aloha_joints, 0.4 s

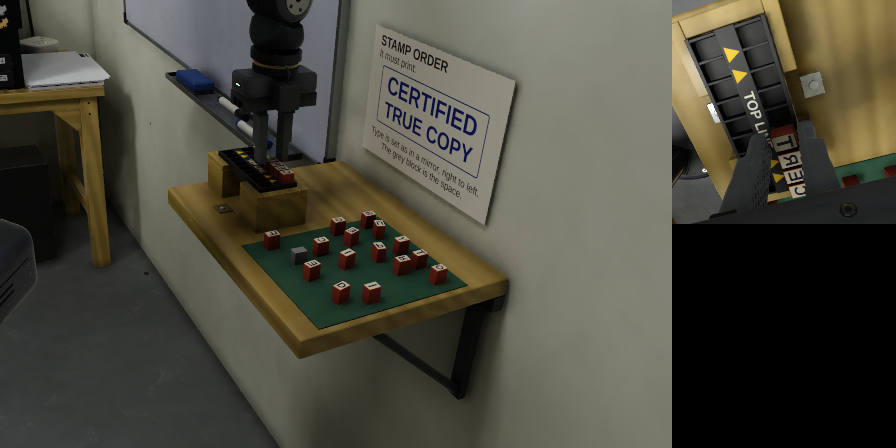R joints 41 45 81 0 54 -78, 429 -324 916, 0 0 -100, 60 -80 0, 23. Torso joints 528. Base. Camera -500 -464 1304, 88 3 -47, 9 -99 9
[0.718, 0.787, 1.413, -0.006, 0.943, -1.360, 0.21, 0.528, 0.000, 0.000, 0.000]

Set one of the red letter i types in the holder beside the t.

[0.852, 0.723, 1.439, -0.006, 0.981, -1.494, 0.21, 0.528, 0.000, 0.000, 0.000]
